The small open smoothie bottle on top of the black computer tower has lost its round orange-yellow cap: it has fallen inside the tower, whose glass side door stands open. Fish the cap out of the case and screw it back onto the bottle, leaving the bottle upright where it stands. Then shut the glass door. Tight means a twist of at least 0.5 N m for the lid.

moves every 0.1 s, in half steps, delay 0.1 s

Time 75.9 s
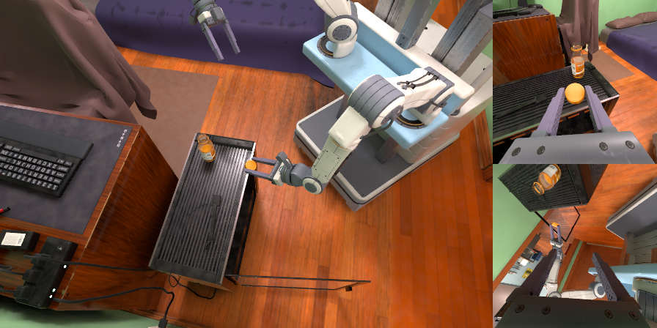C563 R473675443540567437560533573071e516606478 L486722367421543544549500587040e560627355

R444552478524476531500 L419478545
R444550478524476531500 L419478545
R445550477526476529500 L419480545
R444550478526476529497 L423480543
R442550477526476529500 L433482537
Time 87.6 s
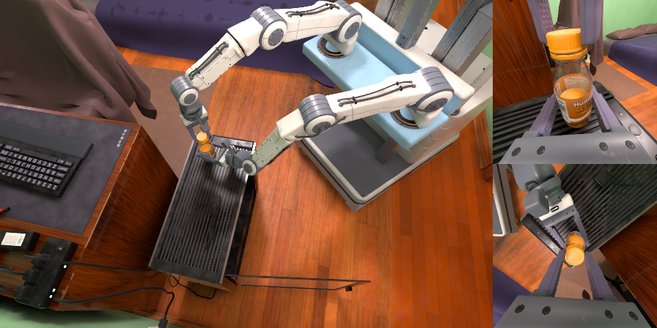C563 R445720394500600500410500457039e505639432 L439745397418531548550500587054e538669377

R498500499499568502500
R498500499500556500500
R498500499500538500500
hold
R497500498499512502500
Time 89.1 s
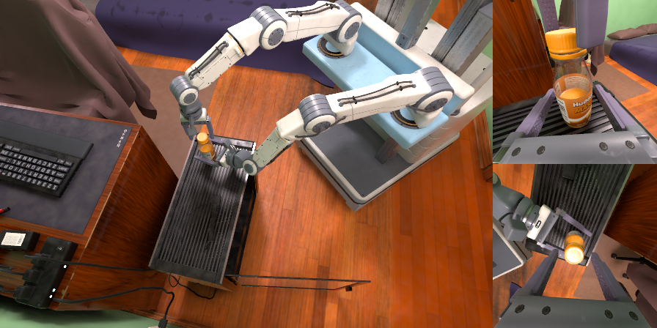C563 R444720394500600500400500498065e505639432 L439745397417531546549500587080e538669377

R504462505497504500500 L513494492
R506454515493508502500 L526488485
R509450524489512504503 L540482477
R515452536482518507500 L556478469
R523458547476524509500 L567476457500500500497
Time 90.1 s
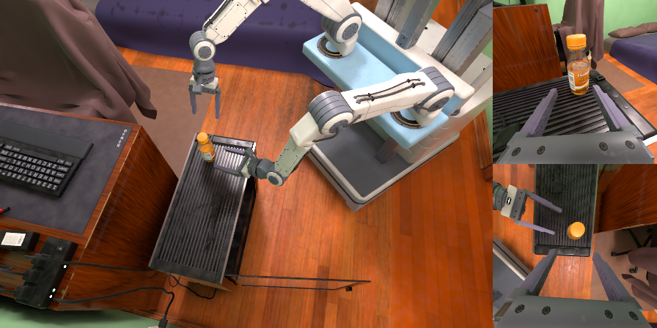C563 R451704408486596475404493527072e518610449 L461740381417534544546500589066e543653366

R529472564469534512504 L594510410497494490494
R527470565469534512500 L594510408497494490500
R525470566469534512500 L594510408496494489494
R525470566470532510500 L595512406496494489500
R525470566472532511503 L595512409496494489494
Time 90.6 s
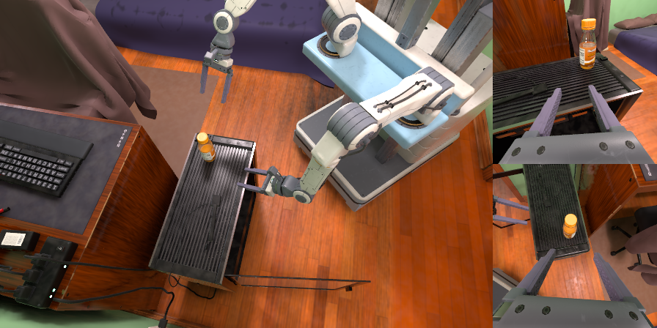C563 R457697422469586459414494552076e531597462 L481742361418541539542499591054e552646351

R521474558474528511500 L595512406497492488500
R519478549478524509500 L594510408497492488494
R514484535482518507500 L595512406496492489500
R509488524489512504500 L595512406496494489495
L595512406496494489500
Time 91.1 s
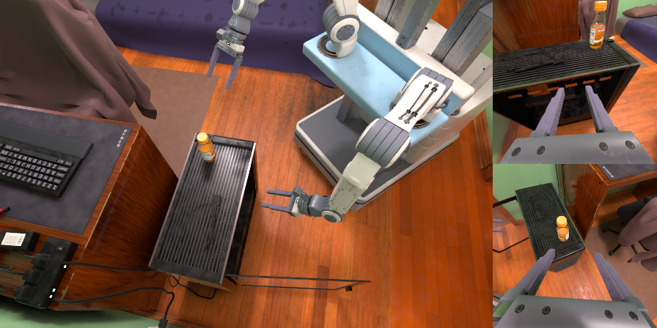C563 R461692433455575452426499567079e541592470 L502744340419549533537498593037e566643337

R501496506497504500500 L595510406496494489494
L597510407496492489500
R500500500 L597510407497492488494
L595512406497492488500
L595512406497494488494
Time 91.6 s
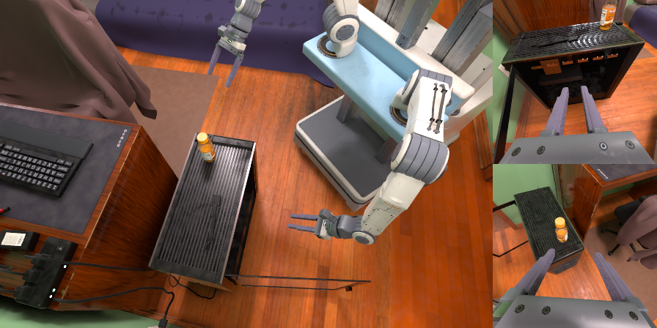C563 R462691434454574451428500569079e542592471 L525747318422557526531498595025e586642324

L597512407496494489500
L597512407496494489494
L597510407496492489500
L595510406496492489496
L595510406496492489500
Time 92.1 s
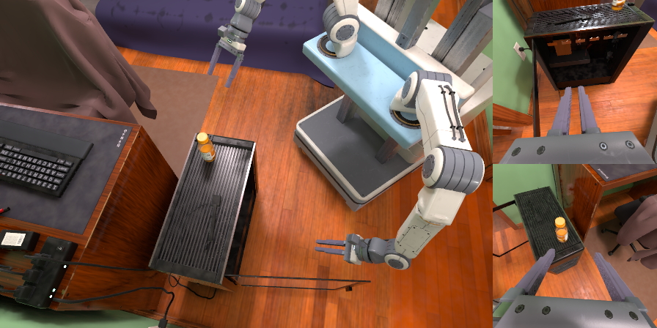C563 R462692434454574451427500569079e542592470 L544749299425563521527499596007e598643319

L595512406496492489500
L589512404496494489500
L578510401497494490493
L564512398499494492500
L548516399498496493500
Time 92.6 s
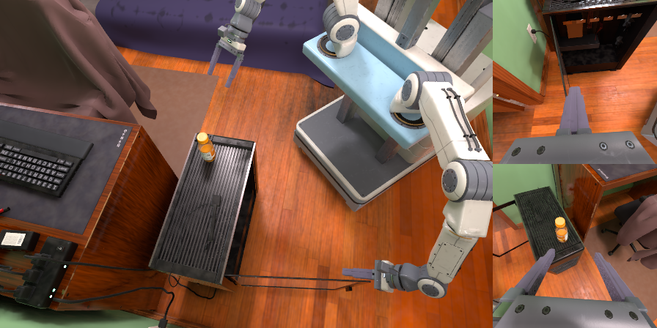C563 R462692434454574451427500569079e542592470 L563751278429569516522500598000e611650315

L530526410
L514538428
L505554454
L501564476
L499566494
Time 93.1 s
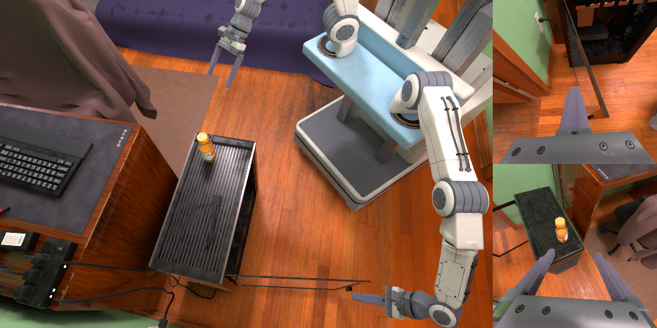C563 R462692434454574451427500569079e542592470 L568759262431571515521500598000e615669312

L499560504
L500546507
L499532504
L500518503
hold
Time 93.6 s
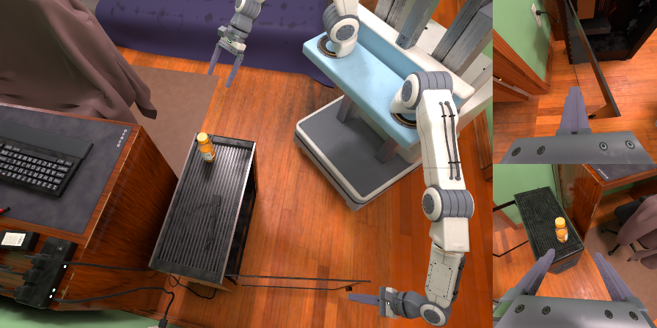C563 R462692434454574451428500569079e542592470 L568770263431571515521500598000e615682313

hold
L500500500
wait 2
L501500506
L502500517
L504500531
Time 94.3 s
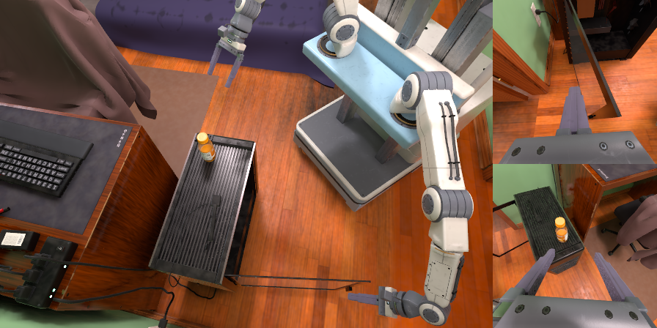C563 R462692434454574451428500569079e542592470 L568770263431571514521500598000e615682313

L507500545
L507500560
L507500575
L506500589500502500500
L501500603501504498500
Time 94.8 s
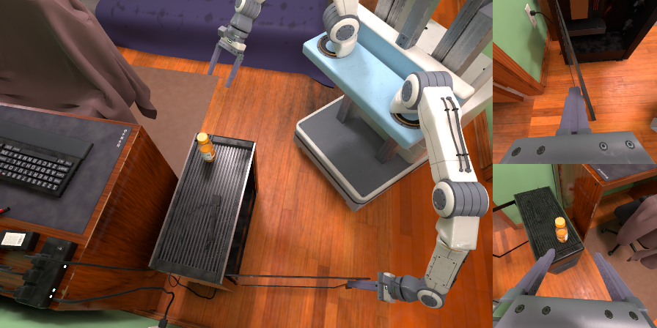C563 R462692434454574451428500569079e542592470 L569771277431571514520501598000e615667312

L495500614501506498500
L488500626501508498500
L482500631502508501500
L474500632502508501500
L468500631502508501500
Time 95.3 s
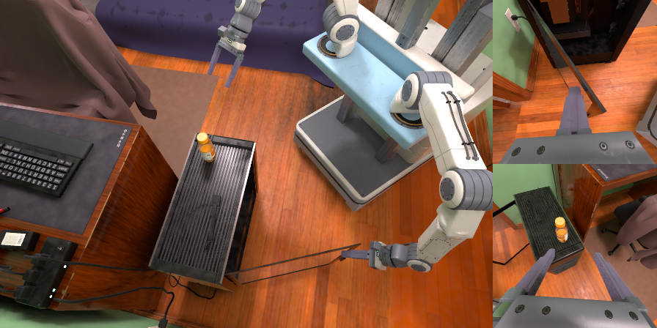C563 R462692434454574451428500569079e542592470 L567771301431571517524501597000e613657313

L462500629501508498500
L454498625501508498500
L448498623500508500500
L442498619502508501500
L436500617502508501500
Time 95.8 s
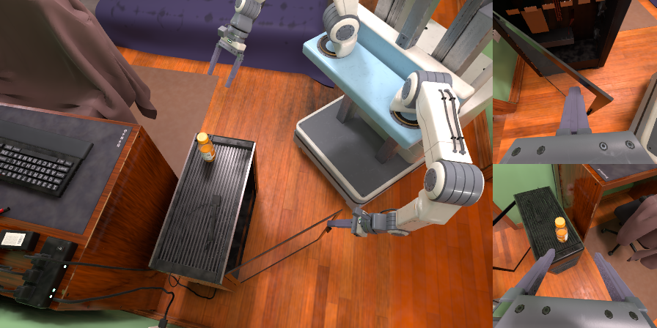C563 R462692434454574451428500569079e542592470 L557771328433571520529500596000e602652316

L429500612500508500500
L424500608500508500500
L416500602500506500500
L413500597500506500500
L406500592500506500500
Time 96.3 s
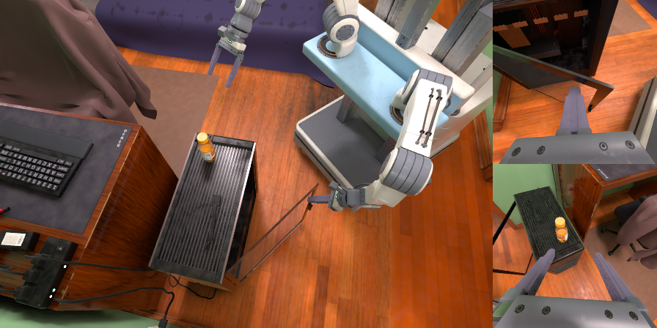C563 R462692434454574451428500569079e542592470 L541771352434571524534500594000e580653324

L404500588502506501500
L403498580502506501500
L403498573502506501500
L405498564500506500500
L408498556500506500500
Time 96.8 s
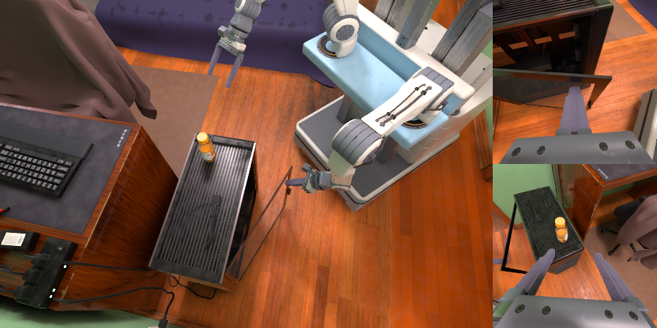C563 R462692434454574451428500569079e542592470 L520771370435571527539500592000e556653344

L415498547
L421498539499504502500
L432500531499504502500
L438500526
L447500521500504500500
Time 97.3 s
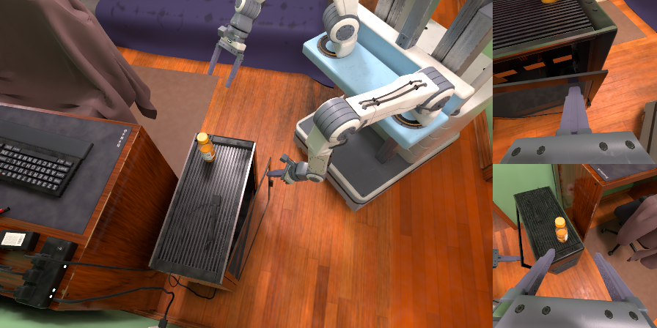C563 R462692434454574451428500569079e542592470 L503771379436571529542500591000e546652360

L454500518
L462500514
L466500512
L471498508500502500500
L475498506
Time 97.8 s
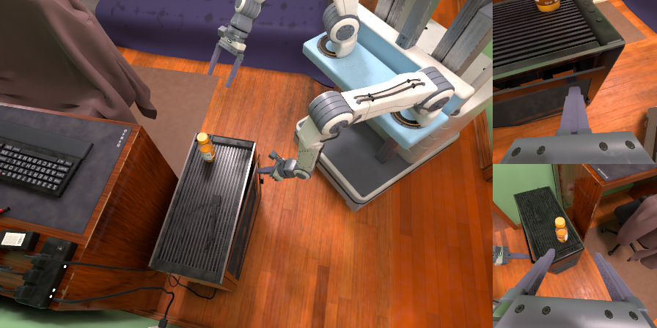C563 R462692434454574451428500569079e542592470 L493771382436571530543500590000e543653366

L479498504
L481500506
L485500504
L490500503
hold
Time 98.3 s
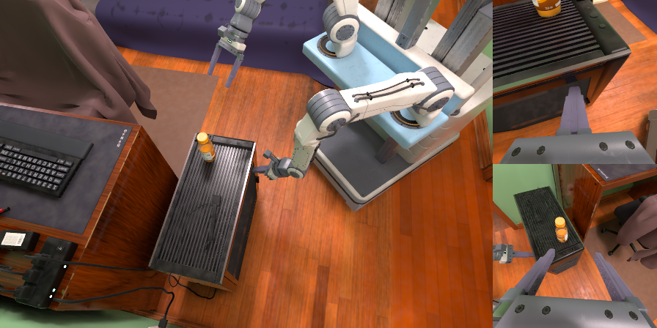C563 R462692434454574451428500569079e542592470 L489771384437571531544500590000e542653368

hold
hold
L497500500
L496500502
L494500501
L493500502
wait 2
L498494499
L505486496500500503510
L518472489
L532458481502500501529
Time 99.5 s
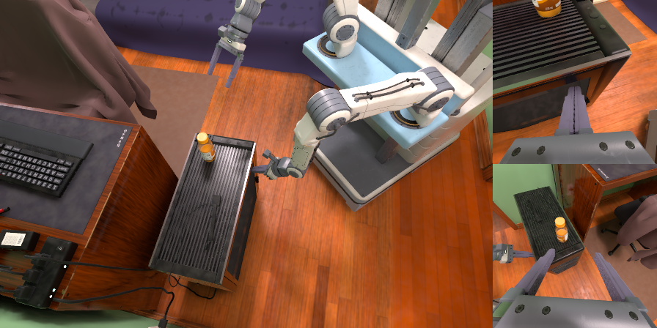C563 R462692434454574451428500569079e542592470 L489770384437571531544500590010e542653368

L550446477
L558436473500502500531
L560434470
L556438472500500500512
L543452479
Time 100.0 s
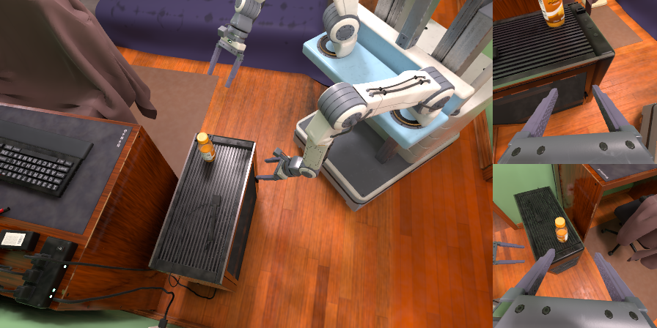C563 R462692434454574451427500569079e542592470 L499759378436571531544500590069e548641363

L531466486
L518482493
hold
hold
hold
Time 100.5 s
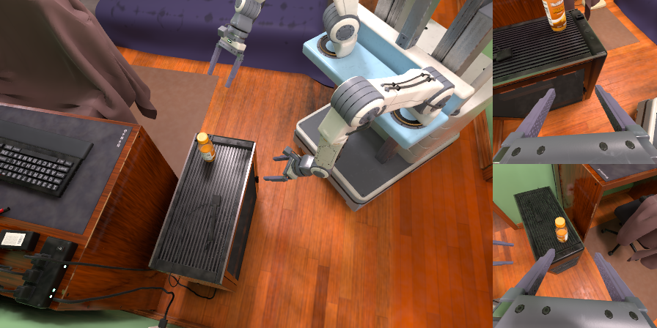C563 R462692434454574451428500569079e542592470 L505751375436571531544500590080e553634359

hold
hold
hold
hold
hold
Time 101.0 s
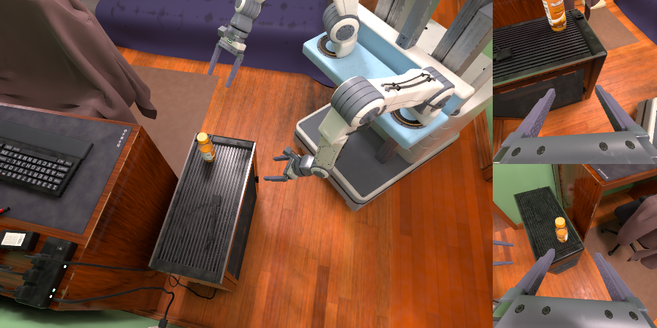C563 R462692434454574451428500569079e542592470 L505751375436571531544500590080e553633359

hold
hold
hold
hold
hold
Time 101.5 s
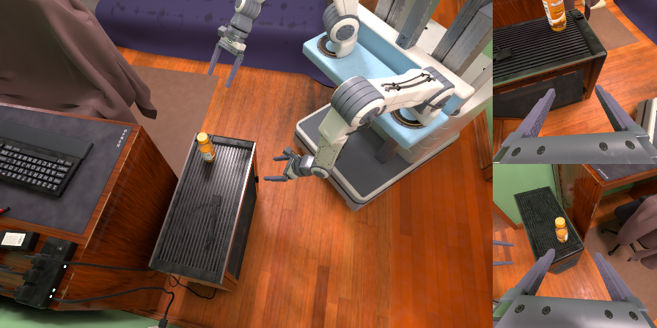C563 R462692434454574451428500569079e542592470 L505751375436571531544500590080e553633359

done
